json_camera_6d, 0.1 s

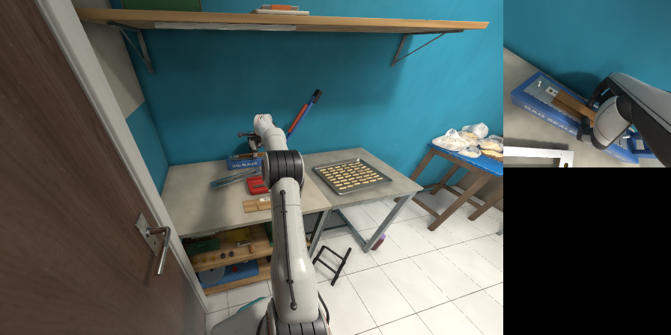R 7 -77 1048, -1 80 60, -19 -59 79, 13, tips 24 42 154, 25 90 157, 9 64 89, -14 60 80, -32 60 72. Camera 1423, 0 -81 -59
{"arm": {"position": [0.007, -0.077, 1.048], "rotation": [-0.981, 0.110, -0.158, -0.193, -0.585, 0.788], "gripper": 0.013, "thumb": [0.024, 0.042, 0.154], "index": [0.025, 0.090, 0.157], "middle": [0.009, 0.064, 0.089], "ring": [-0.014, 0.060, 0.080], "little": [-0.032, 0.060, 0.072]}}

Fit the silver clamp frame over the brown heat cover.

{"arm": {"position": [0.007, -0.080, 1.046], "rotation": [-0.981, 0.110, -0.158, -0.193, -0.585, 0.788], "gripper": 0.013, "thumb": [0.024, 0.042, 0.154], "index": [0.025, 0.089, 0.157], "middle": [0.009, 0.064, 0.089], "ring": [-0.013, 0.060, 0.080], "little": [-0.032, 0.060, 0.072]}}
